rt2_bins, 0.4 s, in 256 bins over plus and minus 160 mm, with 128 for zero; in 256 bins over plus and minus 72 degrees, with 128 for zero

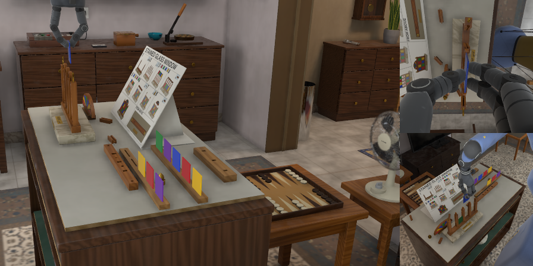R 561 -63 332, -4 -1 -100, -100 1 4, 0, tips 0 -11 177, 15 11 178, -15 10 178. Base. Camera 349 -1748 610, 36 87 -34, 93 -37 4

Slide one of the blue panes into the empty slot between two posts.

0 127 131 116 128 128 128 255 128 128 128 128 128 128 128 128 128 128 128 128
